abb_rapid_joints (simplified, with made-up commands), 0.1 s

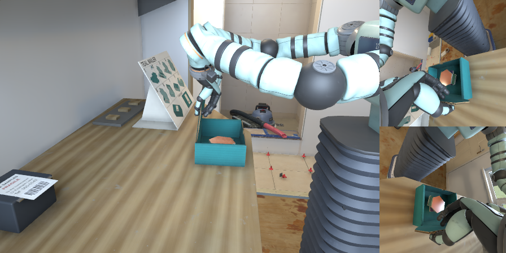R joints 74 38 -43 68 131 -113 -57, 570 -126 172, 34 0 -94, -61 76 -22, 23, tips 13 15 104, 17 52 105, 3 48 105. L joints 75 38 -44 67 132 -113 -59, 573 129 171, 34 0 -94, 63 74 23, 17, tips 12 -20 104, 18 -49 105, 3 -50 106. Torso joints 275. Base. Camera 525 897 416, 10 -93 -35, -99 -11 0
T_ROB_R: MoveAbsJ [74.0,38.0,-42.7,68.4,130.6,-113.3,-56.6], v10, fine, tool0;
T_ROB_R: g_MoveTo 22.6;
T_ROB_R: Set_thumb [12.6,15.0,104.3];
T_ROB_R: Set_index [17.4,51.9,105.0];
T_ROB_R: Set_middle [3.4,48.5,105.3];
T_ROB_L: MoveAbsJ [74.8,38.3,-44.1,67.1,131.7,-113.4,-58.7], v10, fine, tool0;
T_ROB_L: g_MoveTo 16.9;
T_ROB_L: Set_thumb [12.4,-20.0,104.3];
T_ROB_L: Set_index [18.0,-49.2,105.4];
T_ROB_L: Set_middle [3.4,-49.8,105.8];
Set_torso [275.1];
Set_base [0.0,0.0,0.0];

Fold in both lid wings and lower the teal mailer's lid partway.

T_ROB_R: MoveAbsJ [72.0,39.1,-41.7,72.4,127.6,-108.4,-52.6], v200, fine, tool0;
T_ROB_R: g_MoveTo 18.0;
T_ROB_R: Set_thumb [12.9,15.6,104.2];
T_ROB_R: Set_index [17.4,47.9,105.0];
T_ROB_R: Set_middle [3.4,43.5,105.3];
T_ROB_L: MoveAbsJ [73.0,39.4,-43.1,70.9,129.1,-108.6,-54.8], v200, fine, tool0;
T_ROB_L: g_MoveTo 14.5;
T_ROB_L: Set_thumb [12.8,-21.3,104.0];
T_ROB_L: Set_index [18.0,-44.3,105.4];
T_ROB_L: Set_middle [3.2,-51.3,104.5];
Set_base [0.0,0.1,0.0];
